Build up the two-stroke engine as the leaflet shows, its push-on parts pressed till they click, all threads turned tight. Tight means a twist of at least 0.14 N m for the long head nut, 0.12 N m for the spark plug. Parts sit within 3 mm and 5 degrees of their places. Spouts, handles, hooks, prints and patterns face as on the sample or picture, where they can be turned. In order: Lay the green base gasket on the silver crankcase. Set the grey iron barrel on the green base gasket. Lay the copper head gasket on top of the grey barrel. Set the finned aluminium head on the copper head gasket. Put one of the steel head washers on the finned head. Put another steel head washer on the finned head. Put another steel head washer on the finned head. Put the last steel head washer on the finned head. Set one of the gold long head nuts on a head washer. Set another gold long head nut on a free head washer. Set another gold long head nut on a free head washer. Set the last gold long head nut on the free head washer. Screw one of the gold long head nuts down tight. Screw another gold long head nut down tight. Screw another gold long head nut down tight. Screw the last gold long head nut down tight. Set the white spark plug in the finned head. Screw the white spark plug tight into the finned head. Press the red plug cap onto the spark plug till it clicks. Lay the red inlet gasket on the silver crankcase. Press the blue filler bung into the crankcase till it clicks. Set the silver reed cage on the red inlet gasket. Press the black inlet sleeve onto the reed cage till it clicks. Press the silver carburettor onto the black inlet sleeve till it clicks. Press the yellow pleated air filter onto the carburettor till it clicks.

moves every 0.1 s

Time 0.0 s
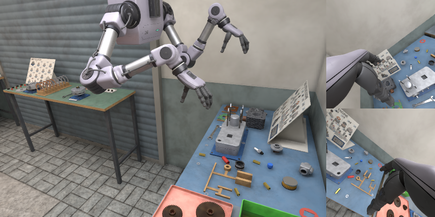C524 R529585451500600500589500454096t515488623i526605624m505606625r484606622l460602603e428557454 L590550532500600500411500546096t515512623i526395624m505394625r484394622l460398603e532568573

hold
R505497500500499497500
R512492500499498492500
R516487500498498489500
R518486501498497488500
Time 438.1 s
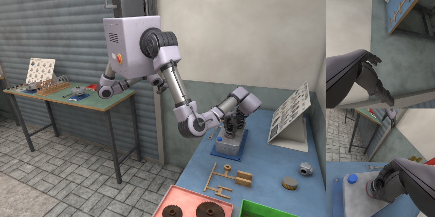C524 R581648493498600501469499595034t516521624i523570625m505569625r488543556l472540550e523603432 L501632615489574567403508475096t515512623i526395624m505394625r484394622l460398603e403605563

Rt506552474i498472490m500475489
Rt507552473i498471489m500474488
Rt507552473m500473488
Ri498470489
hold
Rt507548477i498473490m500475489l500500499
R500503499t507544481i498475492m500478491r500500499
R500505499t506540484i498477493m500480492
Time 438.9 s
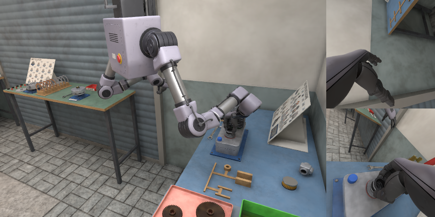C524 R582648493498600501469498595033t514522624i523570625m505569625r488543556l472540551e523603432 L501632615489574567403508475096t515512623i526395624m505394625r484394622l460398603e403605563

R500506499t506538485i498478493m500481492
Rt505537486i498479493m500481493
hold
R499505499t505543482i498476492m500478491
Rt507551474i498471489m500474488
R499507500t507552473i498470488
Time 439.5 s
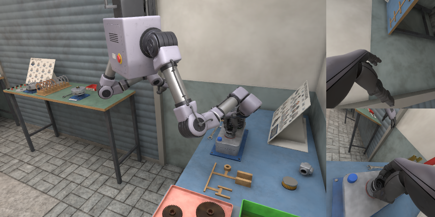C524 R582648493498600501469498595033t515522624i523570625m505569625r488543555l472540550e523603432 L501632615489574567403508475096t515512623i526395624m505394625r484394622l460398603e403605563

R498508500
R498508500i498471489m500473487
Rt506551474i498472490m500474488
Rt506550475i498473490m500475488
Rt506548477i498474491m500476489
Rt504541483i498478493m500480492
R499504500t501519496i499491498m500491497
R500499499t500499500i500500501m500500501
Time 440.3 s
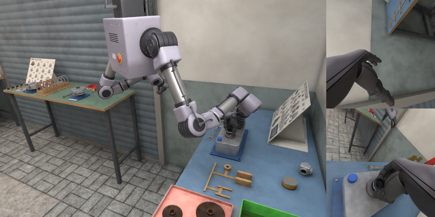C524 R582648493498600501469499595034t515521624i523570625m505569625r488543555l472540550e523603432 L501632615489574567403508475096t515512623i526395624m505394625r484394622l460398603e403605563

R500499499i500501500m500501500
hold
Rt500500499i500500499m500500499
R500499500t500499500i500502500m500501500
Rt500495500i501506500m500505500r500499502l500499502
Rt500492500i501509500m500510500r500498506l500499504
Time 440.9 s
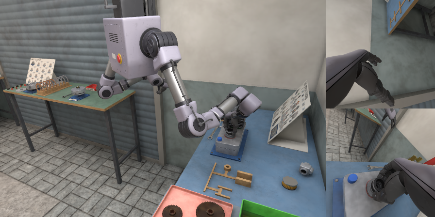C524 R582648493498600501469499595041t515518624i523574625m505572625r488543556l472540551e523603431 L501632615489574567403508475096t515512623i526395624m505394625r484394622l460398603e403605564

Rt500495500m500509500r500498508l500499504
Rt500498500i500503500m500504500r500498506l500499505
Rr500499505l500499505
R500490500t500497500i500503500m500503500
R500478500t500494500i501507500m500507500
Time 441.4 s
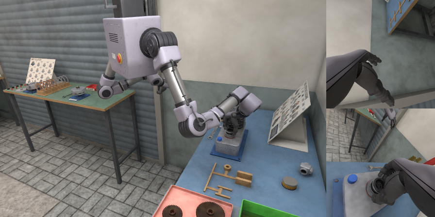C524 R581646493498600501469499595054t515512624i524581625m505581625r489540565l473538558e523602431 L501632615489574567403508475096t515512623i526395624m505394625r484394622l460398603e403605563

R501470499i501506500r500500501l500500501
R500468500i500503500
R499479500
hold
R500499500
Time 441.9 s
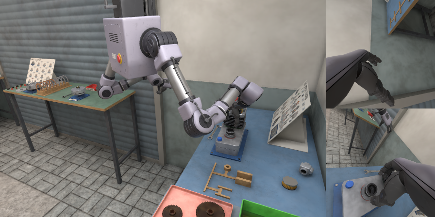C524 R582634492498600501469499595065t515507624i524587625m505587625r489540566l473538559e528597424 L501632615489574567403508475096t515512623i526395624m505394625r484394622l460398603e403605564

R500500501
hold
R500497500e500497501 L500496500e500496500
R500489500e500489500 L500489500e500489500
R500481500e500481499 L500481500e500482501
